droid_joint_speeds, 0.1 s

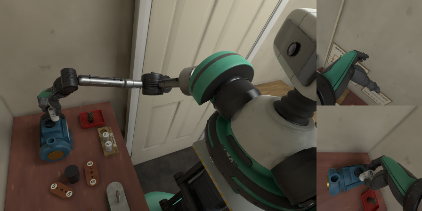R joints 25 46 -10 88 22 -81 45, 532 -472 1067, -1 1 -100, 75 -66 -1, 23, tips 15 28 124, 24 66 125, 6 66 125, -10 43 56, -22 42 51. L joints 38 23 -8 134 16 -88 95, 505 163 1429, 70 -65 -30, -69 -72 -8, 96, tips 15 12 123, 21 -106 124, 4 -106 125, -13 -107 122, -28 -104 102. Torso joints 439. Base. Camera 419 119 1671, -39 -61 -69, -91 38 18

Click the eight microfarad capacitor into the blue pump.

[0.27, -0.14, -0.13, -0.31, -0.09, 0.07, -0.08, 0.92, 0.000, 0.000, 0.000, 0.000, 0.000, 0.000, 0.000, 0.000, 0.000, 0.000, 0.000, 0.000, 0.000, 0.000, 0.000, 0.00, 0.00, 0.00, 0.00, 0.00, 0.00, 0.00, 0.00, 0.000, 0.000, 0.000, 0.000, 0.000, 0.000, 0.000, 0.000, 0.000, 0.000, 0.000, 0.000, 0.000, 0.000, 0.000, 0.000, 0.000, 0.000, 0.00]
